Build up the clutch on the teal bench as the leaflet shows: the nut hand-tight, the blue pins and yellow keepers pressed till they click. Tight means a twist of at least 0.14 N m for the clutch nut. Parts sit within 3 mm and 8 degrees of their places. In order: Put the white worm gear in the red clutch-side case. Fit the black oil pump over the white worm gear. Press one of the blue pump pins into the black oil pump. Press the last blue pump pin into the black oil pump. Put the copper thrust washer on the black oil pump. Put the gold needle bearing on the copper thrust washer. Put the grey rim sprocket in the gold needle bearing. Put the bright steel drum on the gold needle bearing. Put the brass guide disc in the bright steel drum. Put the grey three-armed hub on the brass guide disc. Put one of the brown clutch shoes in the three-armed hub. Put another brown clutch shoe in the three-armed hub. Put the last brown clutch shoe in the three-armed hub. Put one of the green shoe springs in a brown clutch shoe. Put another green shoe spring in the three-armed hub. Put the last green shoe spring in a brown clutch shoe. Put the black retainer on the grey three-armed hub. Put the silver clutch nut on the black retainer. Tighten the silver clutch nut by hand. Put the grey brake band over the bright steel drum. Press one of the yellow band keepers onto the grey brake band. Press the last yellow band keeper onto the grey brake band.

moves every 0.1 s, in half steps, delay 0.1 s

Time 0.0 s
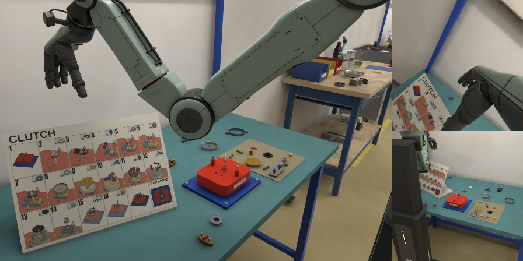C523 R419553444500600500421500561115t519487648i527625649m505626650r484626645e502559416

hold
Rm500498500
Ri497500500m500477498r500488501
Ri495500500m501448482r500451492
Ri493500499m502436455r502430465
Rm502454450r503441438
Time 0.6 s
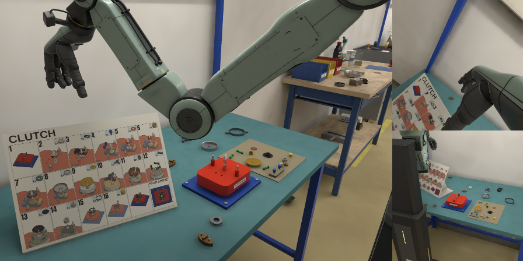C523 R419553444500600500421500561092t519487648i522623649m506572630r483576635e502559416

Rm502480465r504473445
Rm501496486
Rm500498492r500500491
Ri500501500m500500494
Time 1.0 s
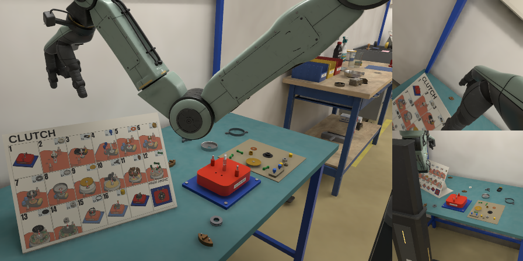C523 R419553444500600500421500561081t520487647i520621650m508553595r487549581e502559416

R506504510500502500500t500503501i500497500
R514510525498506501500t500507501i500494500
R528520547498510501500t500510501i500491500
R541528573498514501500t500511500i500490500
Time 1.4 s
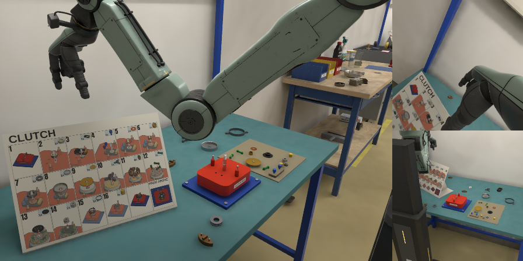C523 R422555449499600499423500564070t520494649i520614650m508553590r487549580e505561418

R549534587498518504500t500510500i500490500
R550536589498518504500t500510500i500490498
R551536588500518503500t500510500i500490492
R550536589500520503500t500510495i501490486
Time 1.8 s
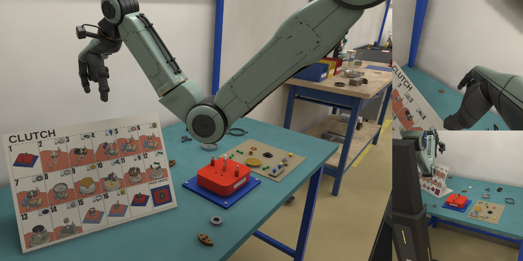C523 R431562467497600498431499573053t520505649i520602649m508553590r487549580e512565424

R549538587500520503500t501511488i502490483
R547542586500518503500t501510484i502491488
R546552582500516503500t501506487i501491495
R544562576500516503500t501506491i500496499
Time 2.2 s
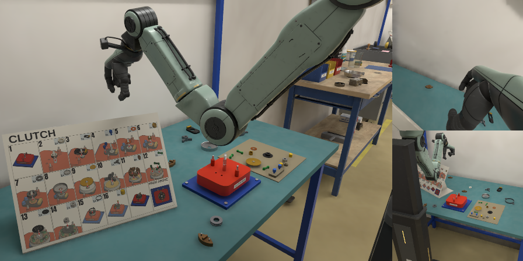C523 R443573488494600497444499583030t521520633i522587630m508553590r487549580e523570431

R539572567500516503500t501508495i501496500
R534582558500514503500t500504500i500499500
R531586555501512502500t500503501i501494498m500500498r500500498
R531586555503512503500t500497499i500499500m500499500r499500500
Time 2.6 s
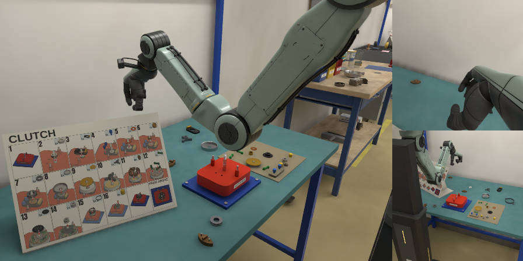C523 R451590502492600497453499588022t522526630i523583630m508553589r487549579e532575432

R533586556501512504500t501500498r500500501
R533586556500512503500t501504499i500501501m500500501r500500501
R531586555501512502500t501506499i501495499m500500499r500500499
R531586555503512503500t501511497i502489496m500500496r500500496
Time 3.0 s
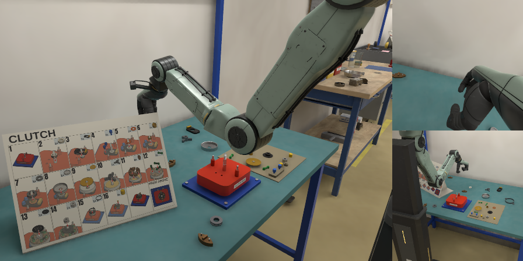C523 R458610515490599497461499592018t523529629i523581630m508552589r486549580e538577433

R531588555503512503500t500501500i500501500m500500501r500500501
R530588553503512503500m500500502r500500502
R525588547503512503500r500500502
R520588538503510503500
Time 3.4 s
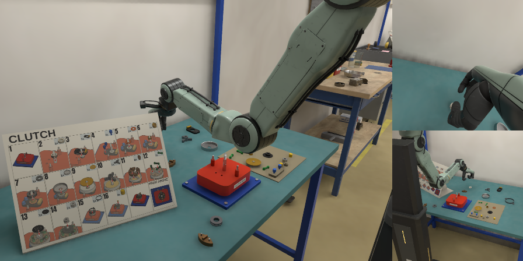C523 R464629527488599498470498595017t523531628i523581630m508552590r486548580e541577436

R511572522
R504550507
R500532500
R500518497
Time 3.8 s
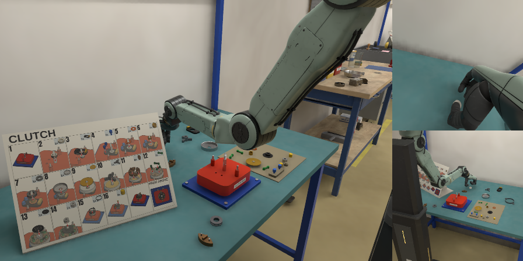C523 R466642530487599499472497596018t523530629i523582630m508552590r486548580e541576438

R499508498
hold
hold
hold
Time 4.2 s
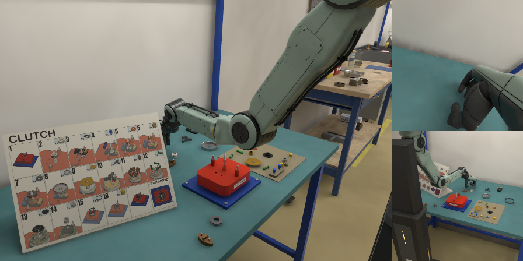C523 R466643530487599500472497596018t523530629i523582630m508552590r486548580e541576437

hold
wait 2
R507488499500498500500
R519476497500494500500
R544476496500486500500
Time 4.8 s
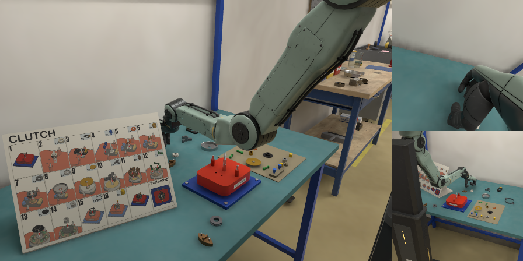C523 R467641530487599500471497596018t523530629i523582630m508552590r486548580e543577436

R564484495500478500500
R567502495499476498500
R556518497499480498500
R533524498498488501500
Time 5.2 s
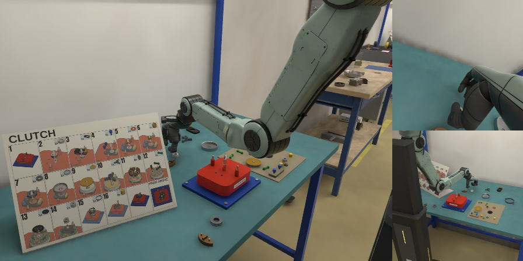C523 R478639529488599498458497591018t523530629i523582630m508552590r486548580e550580433

R514522498
R503512500
hold
hold
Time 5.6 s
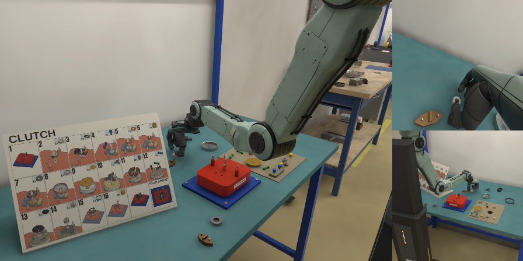C523 R483643529488599497453497588018t523530629i523582630m508552590r486548580e553581433

hold
hold
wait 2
R507508505502498499500
R511518509
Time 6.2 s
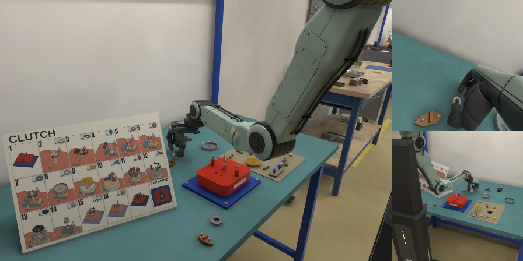C523 R483643529488599497453497588018t523530629i523582630m508552590r486548580e553581433

R505520506500498500500
R501518502
hold
hold
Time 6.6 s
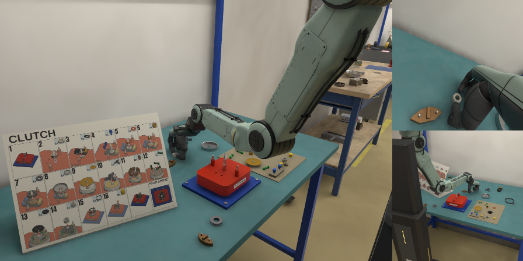C523 R484647530488599497452497587018t523530628i523582630m508552590r486548580e553581434

Rt500502500i500499500
R500502500t500505500i500496500
hold
Ri500496500
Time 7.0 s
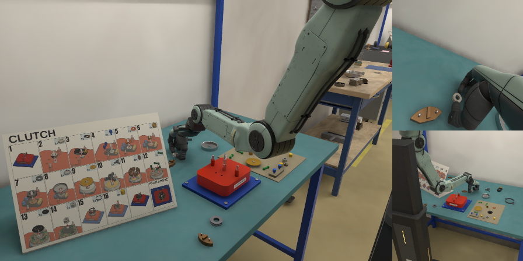C523 R484647530488599497452497588013t523534628i523579630m508552590r486548580e553581434

Ri501496500
Rt500501500i501496500
Rt499502500i500495500
Rt500499500i499500500
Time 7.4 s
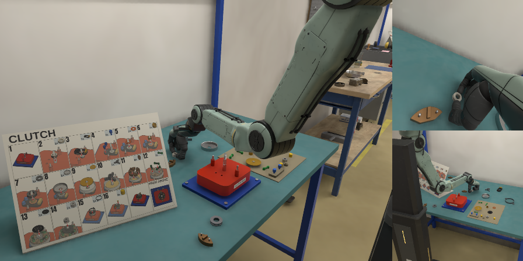C523 R484648530488599497452497588009t523535628i524575631m508552590r486548580e553581434

Rt500501499i500499499m500500498r500500499
Rt501504498i501497498m500499496r500500496
R500500500i501495498
Rt500505499i501494498m500500496r500500496
Rm500500496r500500497
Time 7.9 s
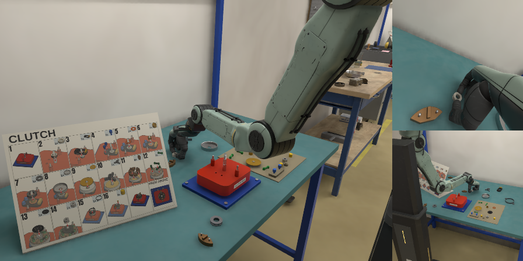C523 R484648530488599497452497588007t523536628i524574630m508551586r486549576e553581434

Rt500505499m500500496r500500497
Rm500500496r500501497
Rm500500496r500501497
R500494500
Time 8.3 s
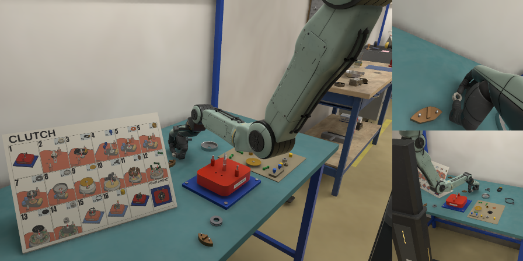C523 R484647530488599497452497588007t522536628i524574630m508552581r486549572e553581434

R500486500m500501497r500501497
R500478500
R502470499500502500500
R508458488500508500500m500501498r500501498
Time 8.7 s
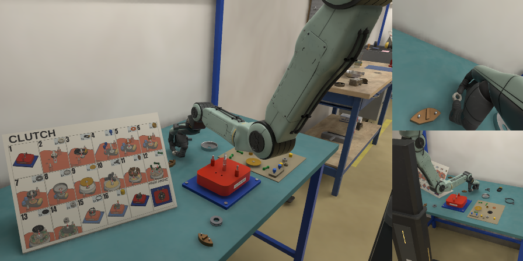C523 R484644530488599497452497588008t522536629i524574630m508553577r486550569e553581433

R516448476500514500500
R527452458499524498500
R534460447499532498500
R537464445500534500500
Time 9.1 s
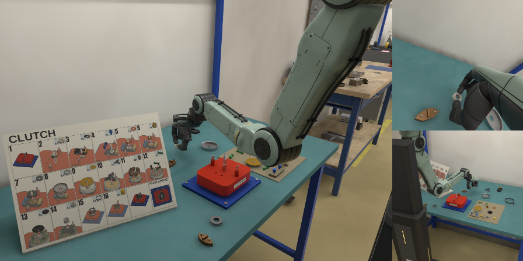C523 R488634525488599499462497593008t522536629i524574630m508553576r486551567e556584426

R537464445500534500500
R538464443499534498500
R538464443499534498500
R538464443499534498500
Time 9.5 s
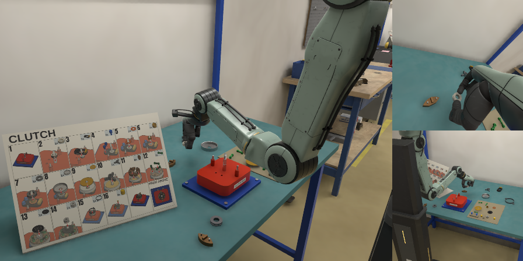C523 R497626513487599502488496599008t522536629i524574630m508553576r486551567e562587414

R537464445499534498500
R537464445496532498500
R535466446496532498500
R532470451499530498500
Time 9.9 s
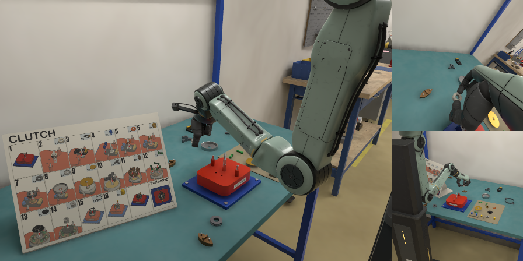C523 R506617499488599505517497599008t522536629i524574630m508553576r486551567e568589405

R526474459499524498500
R518484472499516498500
R510492484499510498500
R505496493
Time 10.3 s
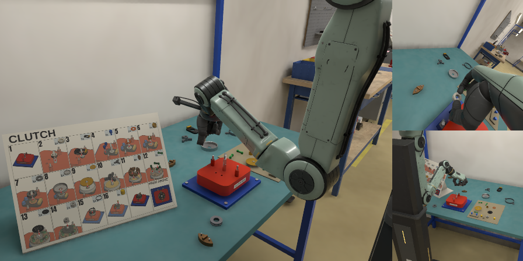C523 R511612492489599508532496595008t522536629i524574630m508553576r486551567e570589402

hold
hold
B499500500
B491500500
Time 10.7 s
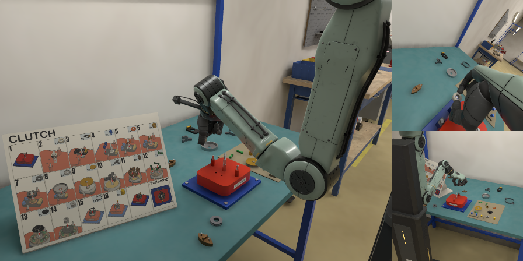C523 R512611491490599507534497594008t522536629i524574630m508553576r486551567e570589402

R500500500 B478500500
Rt501506498m500501500 B466500500
B459500501
B460500501
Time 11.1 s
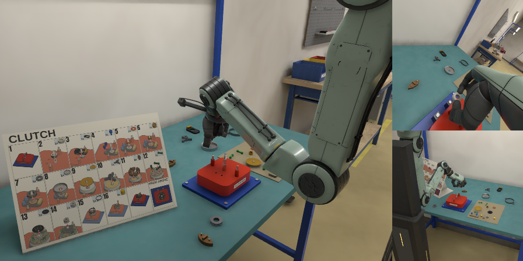C523 R518612486490599507533497594008t522536629i524574630m508554576r486551567e576589397

B468500501
B481500500
hold
hold
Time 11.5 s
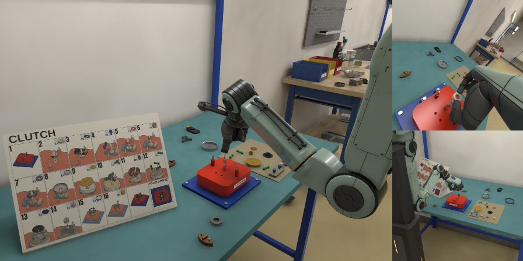C523 R530611476489599507533497594009t522536629i524574630m508554576r486551567e588589388

hold
hold
hold
hold
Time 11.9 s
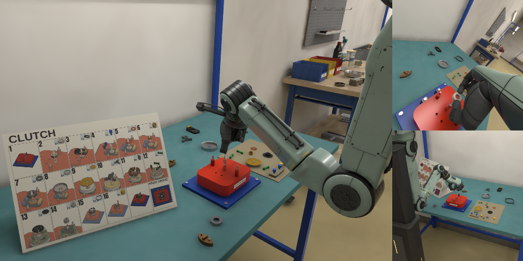C523 R530611477490599507533497594009t522536629i524574630m508554576r486551567e588589389

hold
hold
R498508501
R498512501
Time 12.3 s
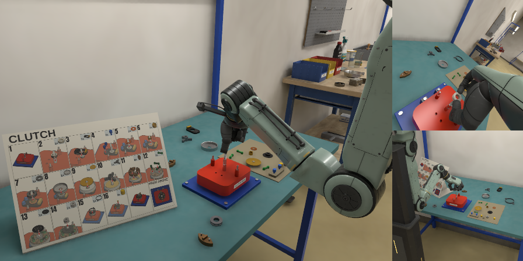C523 R529612477490599507533497594009t522536629i524574630m508554576r486551567e588589388

R498512501
R498510501
R498508501
hold
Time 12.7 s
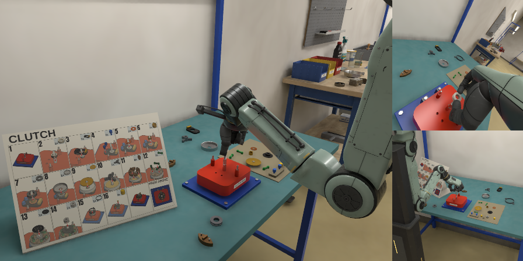C523 R529614478490599507533497594009t522536629i524574630m508554576r486551567e588589388

hold
hold
hold
hold
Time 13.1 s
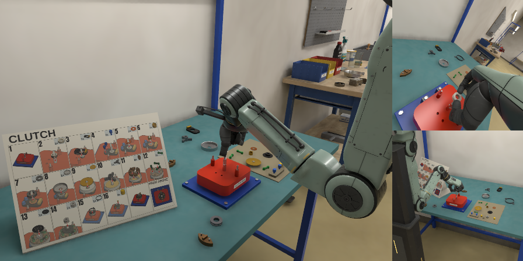C523 R529615478490599507533497594009t522536629i524574630m508554576r486551567e588589388

hold
R503500497497502500500
R506504495
R505512496497500500500
R503522497
R502528499
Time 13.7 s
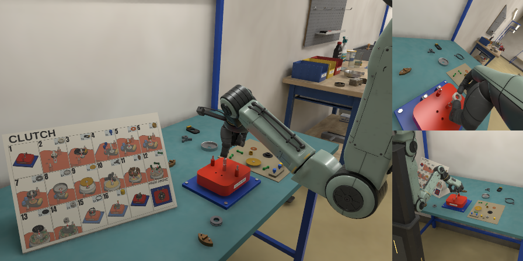C523 R530616477490599505534499594009t522536629i524574630m508554576r486551567e589589388

R500530500
R500530500
R500530500
R500536500
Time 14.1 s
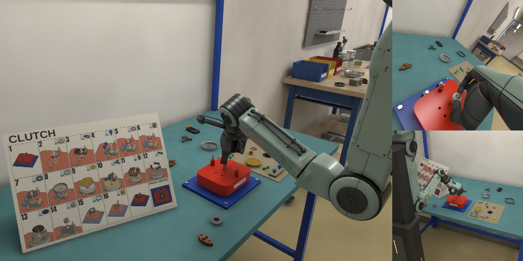C523 R530623477490599505534499594009t522536629i524574630m508554576r486551567e590589386

R500544500
R502538499
R500526500
R500512500
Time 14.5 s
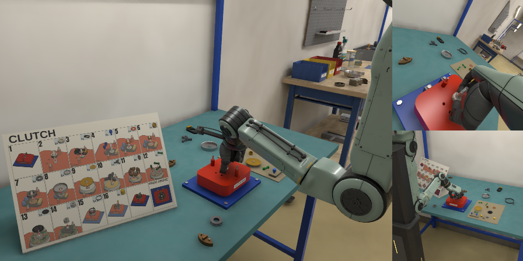C523 R530631477490599505534499594009t523536629i524574630m508554576r486551567e591589385

hold
hold
Rt501503499i500498500
Rt499500500i500499500
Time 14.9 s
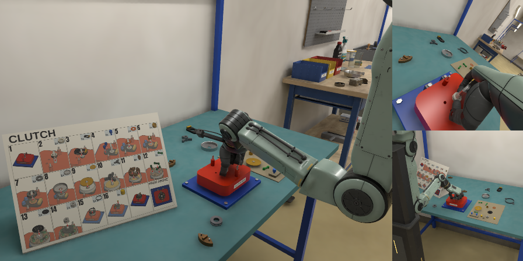C523 R530633477490599505534499594009t523537628i524574630m508554576r486551567e591589385

Rt500499500i500501500
Rt500499500
Rt500499500i500501500
Rt500498500
Rt500495500i499504499
Rt500495500i499505499
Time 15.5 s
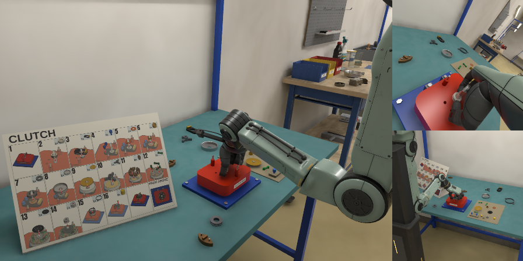C523 R530633477490599505534499594013t523533629i524577630m508554576r486551567e591589385

Rt500497500i500503500
hold
Rt500501500
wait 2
R500478500m500500501r500500501
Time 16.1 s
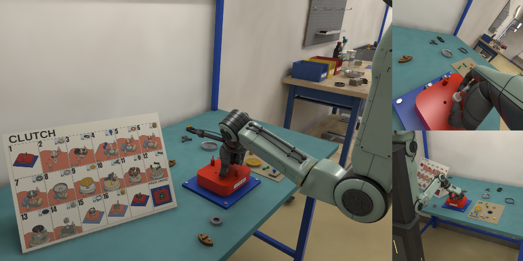C523 R530633477490599505534499594017t522531629i524580630m508554576r486551567e591589385

R500454500t500501500i500501500m500499506r500498506
R500426500m500499507
R500406503500498500500t500502500i500498500m500499512r500498511
R503414516500494500500t500505500i500495500m500499509
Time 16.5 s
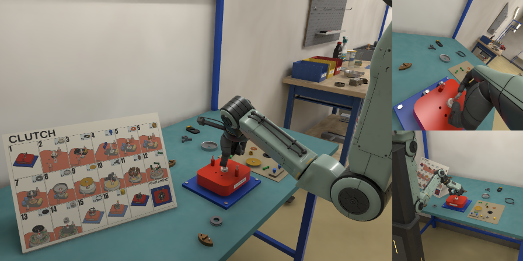C523 R530617477489599506533498594015t522532629i524580630m508553584r486549574e589589387

R509438535500488500500
R514466559499478498500t499500500i500499500
R520486578500472500500t500501499i500498499m500500499r500500499
R522498587500468500500t500499500i500499500m500501500r500499500
